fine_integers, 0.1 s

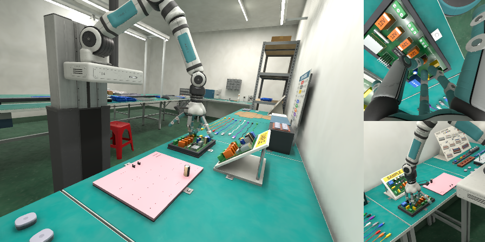R 522 195 52, -2 0 -100, 0 100 0, 16, tips 0 -16 147, 112 -36 129, 10 13 146, -9 12 146, -111 -36 131. Base. Camera 850 -522 275, -47 86 -22, 86 50 9
52169,19529,5238,-39,-31239,-52,1578,0,-1619,14667,11189,-3642,12932,967,1273,14625,-918,1249,14640,-11108,-3604,13082,0,0,0

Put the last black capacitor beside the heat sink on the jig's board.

52180,19420,5676,-108,-31350,-7,2547,0,-2117,14667,11234,-3659,12866,1265,1670,14624,-1218,1747,14640,-11363,-3691,12814,0,0,-1
